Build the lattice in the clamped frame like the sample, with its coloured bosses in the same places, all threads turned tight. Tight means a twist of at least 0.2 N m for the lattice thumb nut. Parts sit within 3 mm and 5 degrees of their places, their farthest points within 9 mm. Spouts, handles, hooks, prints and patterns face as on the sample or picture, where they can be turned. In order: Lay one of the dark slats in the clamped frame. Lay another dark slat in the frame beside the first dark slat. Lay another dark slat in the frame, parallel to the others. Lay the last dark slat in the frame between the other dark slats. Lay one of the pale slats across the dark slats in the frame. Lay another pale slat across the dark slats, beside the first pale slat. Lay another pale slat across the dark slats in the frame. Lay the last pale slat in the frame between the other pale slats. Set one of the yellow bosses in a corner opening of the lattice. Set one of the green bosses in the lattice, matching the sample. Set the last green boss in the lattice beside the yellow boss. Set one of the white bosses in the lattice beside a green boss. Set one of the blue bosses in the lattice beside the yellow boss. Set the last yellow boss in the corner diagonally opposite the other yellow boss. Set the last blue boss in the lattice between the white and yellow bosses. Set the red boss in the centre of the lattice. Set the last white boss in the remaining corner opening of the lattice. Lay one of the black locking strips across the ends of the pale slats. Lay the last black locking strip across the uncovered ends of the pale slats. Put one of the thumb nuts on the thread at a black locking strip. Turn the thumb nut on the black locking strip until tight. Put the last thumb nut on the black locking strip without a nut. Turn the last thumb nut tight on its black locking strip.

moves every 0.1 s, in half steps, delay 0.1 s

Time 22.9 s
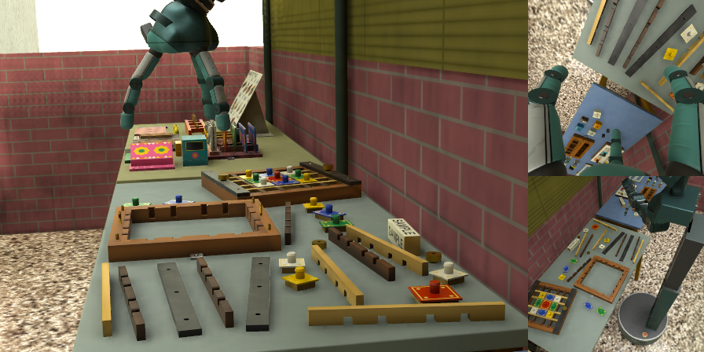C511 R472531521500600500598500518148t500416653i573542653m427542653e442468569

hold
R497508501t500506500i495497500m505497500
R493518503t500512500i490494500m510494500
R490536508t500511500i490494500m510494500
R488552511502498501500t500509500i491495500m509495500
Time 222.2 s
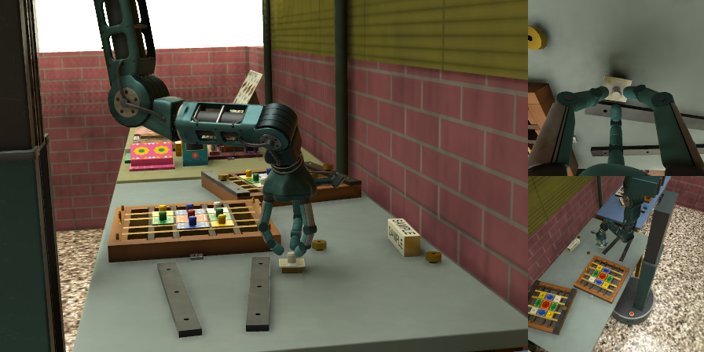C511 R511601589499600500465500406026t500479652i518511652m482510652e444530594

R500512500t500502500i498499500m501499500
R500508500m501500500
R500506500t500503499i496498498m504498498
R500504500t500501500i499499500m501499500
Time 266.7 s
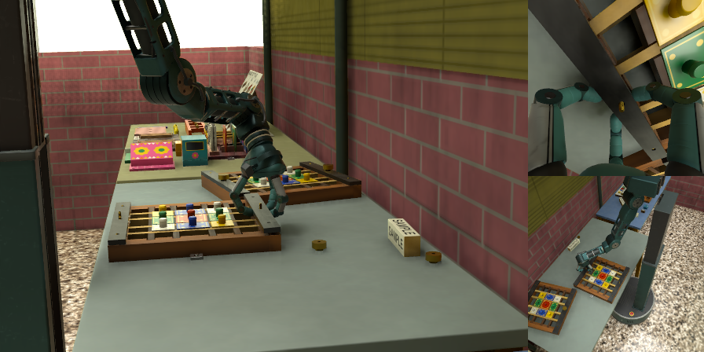C511 R499603664499600501439499579043t500471638i528516638m476514637e454524625

R500508500
hold
hold
R500504500
R500500500t500502499
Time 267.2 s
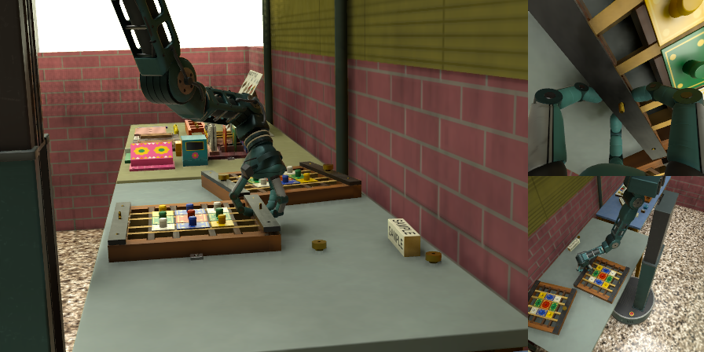C511 R499603664499600501439499579043t500471637i528516637m476514637e454524626

R500498500t500501499i494496499m502499499
Rt500497502i499499501m497502502
R500498500t500494503i502501503m494504503
R498496499m493504503
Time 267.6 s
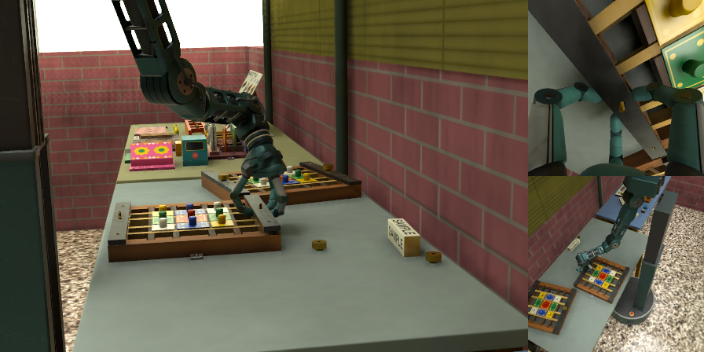C511 R499602664499600501439499579047t500468639i529517639m474515639e454524625

R500490500t500496501i502501502m494503502
R500482500m498501501
R500478500
R498478499t500501500
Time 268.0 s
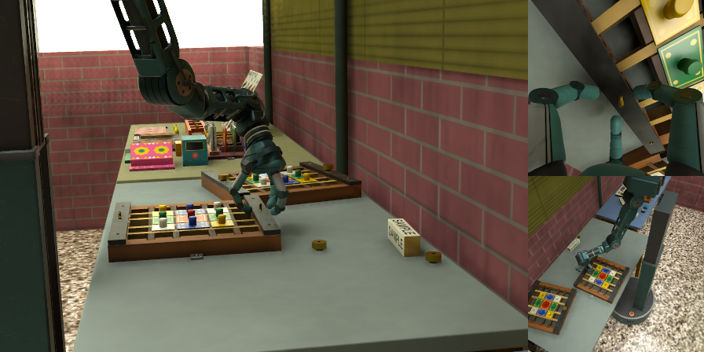C511 R499599664500600501439499579055t500465640i531518641m469518641e453525624

R498486499t500500501
hold
Ri500500499
hold
R502498501t500502497i498499496m502499496
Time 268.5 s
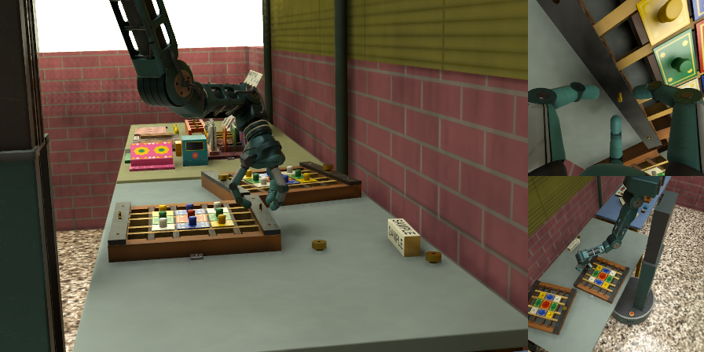C511 R499597664500600501439499579054t500465641i531518640m469518641e453525624

R502486501t500505496i496497496m504497496
R504470498i495497497
R514460486t500503498i496498499m504498499
R530454472500498500500m503498499
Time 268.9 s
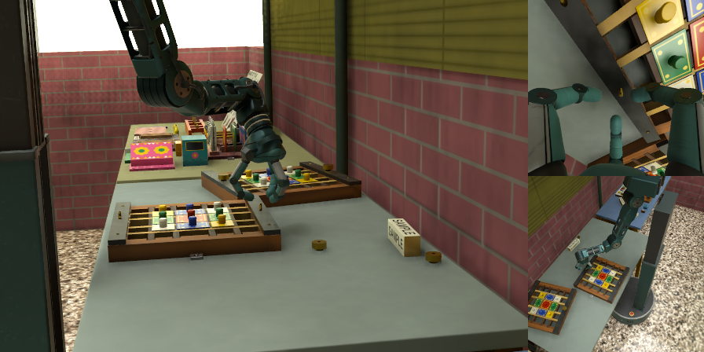C511 R501592663500600501439499579044t500469637i526515637m473515637e453525622

R552454455500496500500i498499500
R566456441498494499500t500502500
R573462433498492499500t500498500i499499499
R575464434500492500500t500502500i499500500
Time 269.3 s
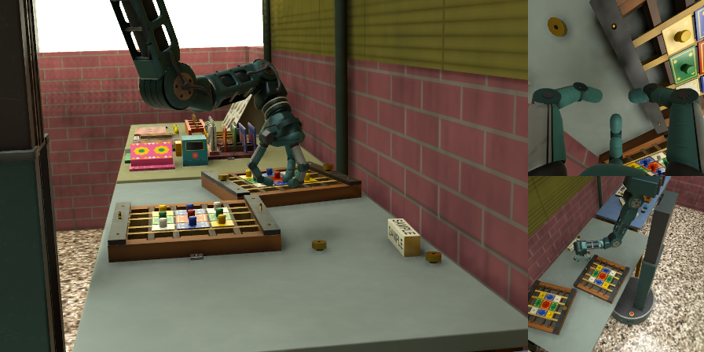C511 R514582651500600501436499577041t500470637i524514637m475514636e456526618

R576464436
R576464436498496499500
R576466436498494499500
R576466433498494499500
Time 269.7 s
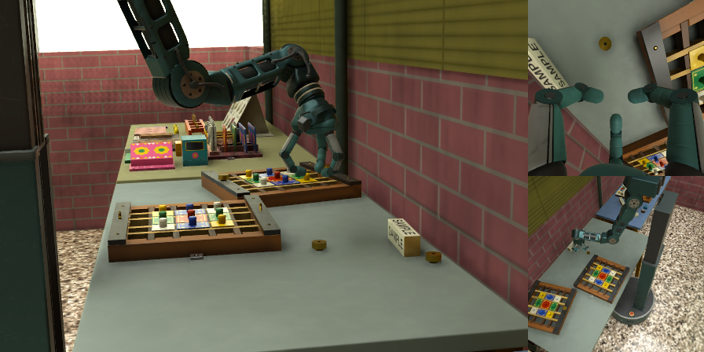C511 R531574637499600501433499574040t500472637i524514637m475514636e464524615

R576466433498494499500
R576464433498492499500
R576462433498492499500
R575464434498494499500
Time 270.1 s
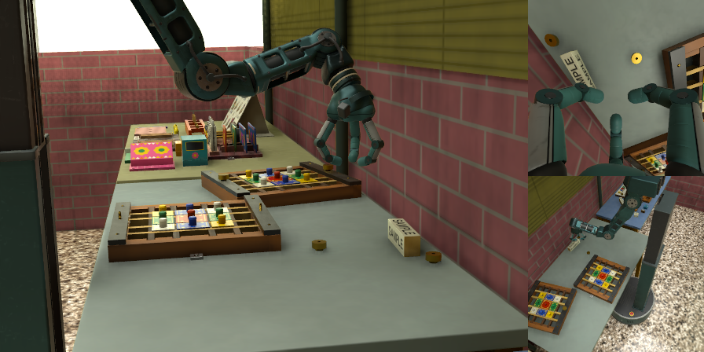C511 R548566622499600500429499570039t500472637i524514637m475514636e475520612

R575464434499496497500
R575464434499496497500
R576464433498494499500
R575464434500494500500
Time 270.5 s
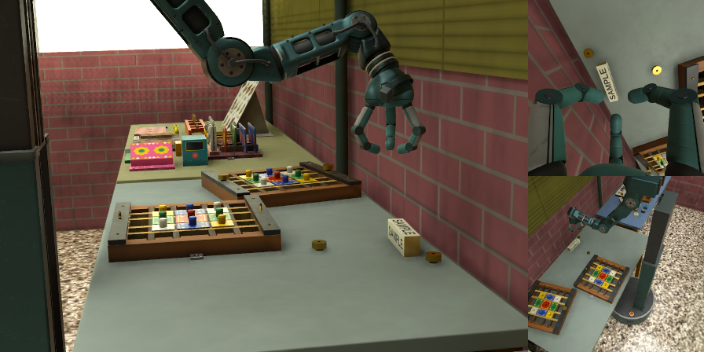C511 R564559607499600499426500567039t500472637i524514637m475514636e488512607

R568468442500494500500
R557474451499494497500
R540480464
R526486479499498497500
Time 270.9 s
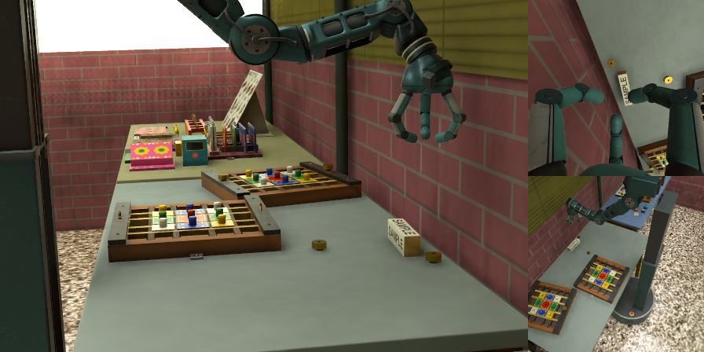C511 R577553596500600500423500564039t500472637i524514637m475514636e498503603

R514492490
hold
hold
hold
hold
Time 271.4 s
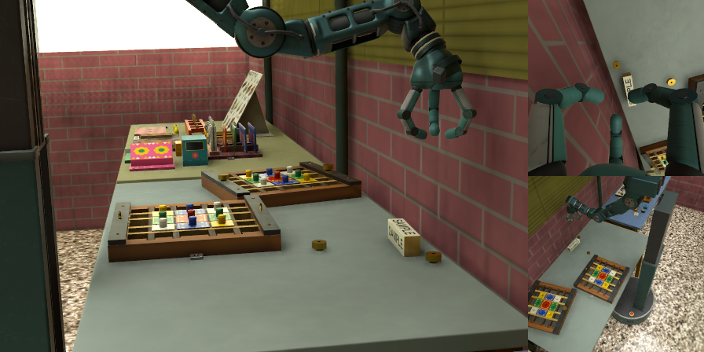C511 R579552595501600499423501564039t500472637i524514637m475514636e499502602

hold
R499506502e498508499
R499518502e498518499
R500530500e500530500
R501538498e500538500
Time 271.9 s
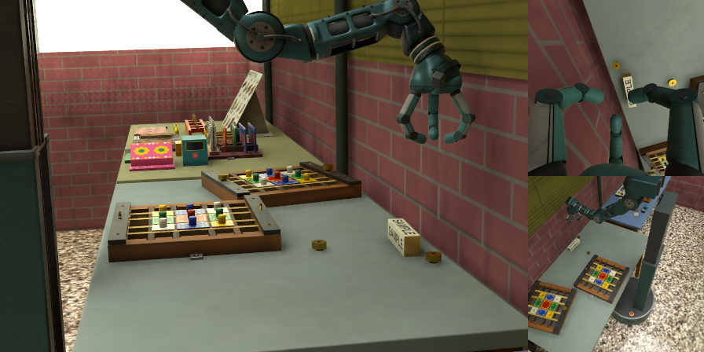C511 R578556595501600499423501564039t500472637i524514637m475514636e499505602

R501546498e498542499
R500552500e498542499
R500548500e498542499
R499542502e500542500
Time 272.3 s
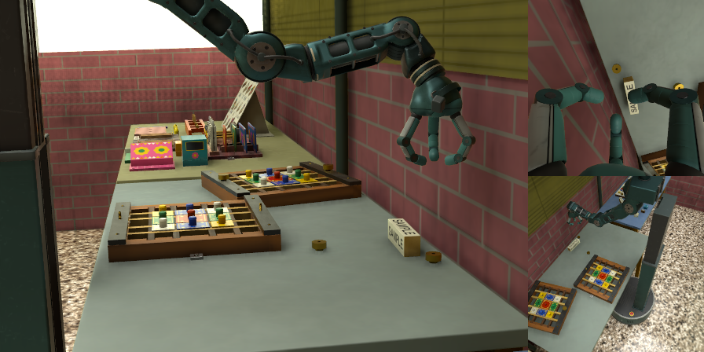C511 R579567595501600499423501564039t500472637i524514637m475514636e499515602

R500540500e500542500
R500540500e500542500
R500542500e500542500
R500542500e500542500
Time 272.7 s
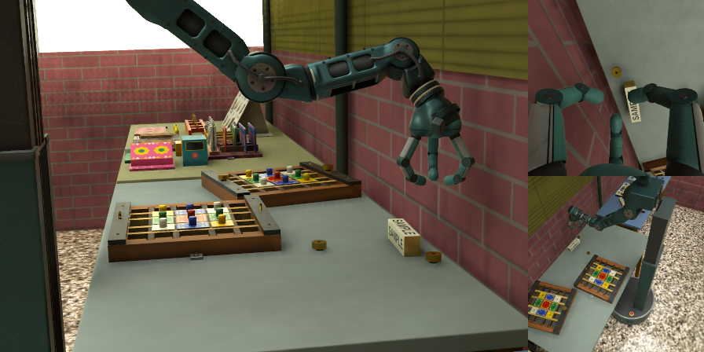C511 R579576595501600499423501564039t500472637i524514637m475514636e499524602

R500540500e500542500
R500540500e500542500
R500540500e500542500
R500542500e500542500
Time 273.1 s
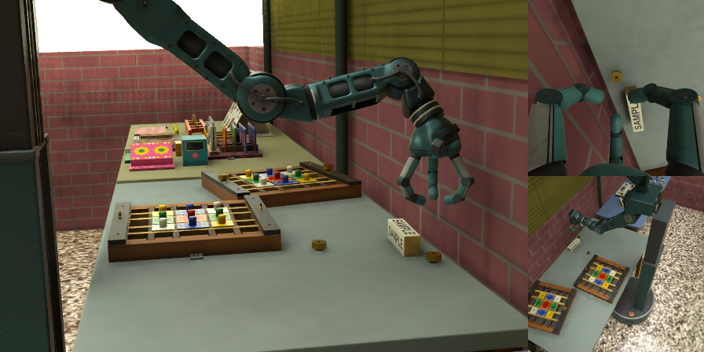C511 R579585595501600499423501564039t500472637i524514637m475514636e499533602

R500542500e500542500
R500542500e500542500
R500538500e500542500
R500530500e500542500
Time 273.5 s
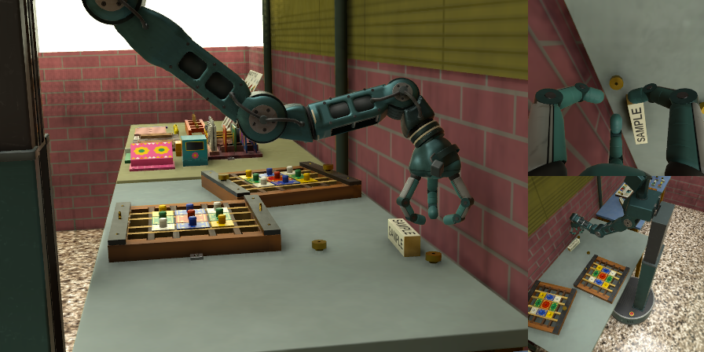C511 R579594595501600499423501564039t500472637i524514637m475514636e499543602

R500518500e500530500
R500508500
hold
hold
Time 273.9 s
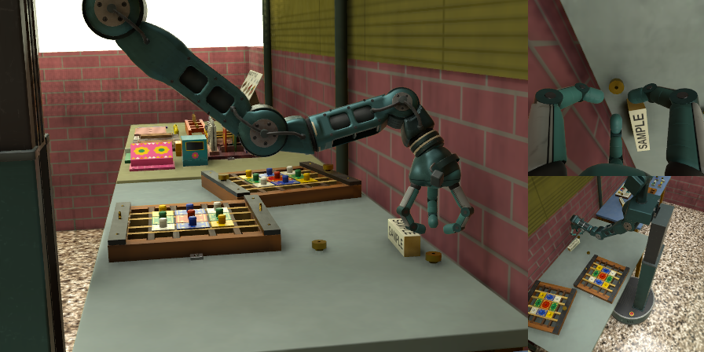C511 R579596595501600499423501564039t500472637i524514637m475514636e499546602

hold
R499520502
R499540502503500499500
R499548502
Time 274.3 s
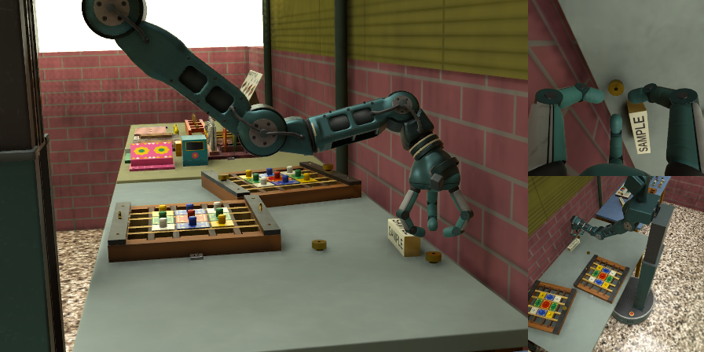C511 R578601595501600500423500564039t500472637i524514637m475514636e499547602

R500544500
R500538500
R502532501t500502500i497499500m502499500
R502524501t500501499i498499499
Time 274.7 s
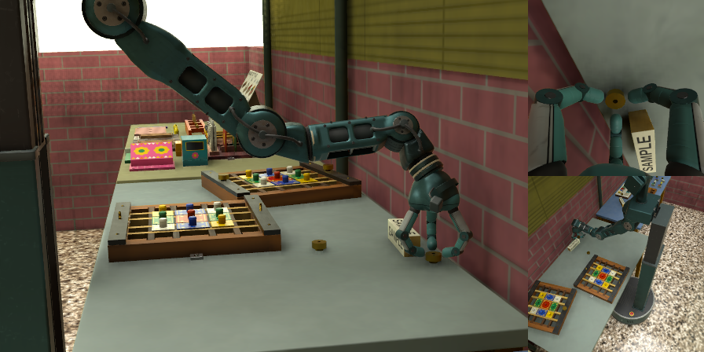C511 R578609595501600500423500564039t500472637i523514637m476514636e499547602

R500514500t500503498i495497497m504497498
R500506500t500499500i499500500m501500500
Rt500502500i497498499m503498499
R500500500t500501501i501500501m501500501
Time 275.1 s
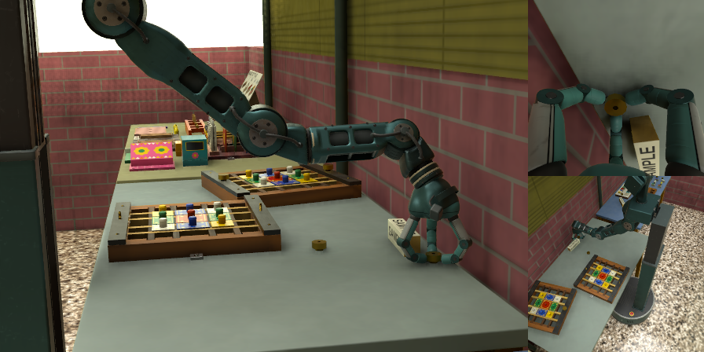C511 R579611595501600501423500564032t500475636i520512635m479512636e499547602

Rt500501500i499499500m501499500
Rt500503499i496498499m504498499
Rt500504501i497498501m503498501
Rt500509501i497498501m505497501
Rt500501501i501501501
Rt500500499i499499499m501499499
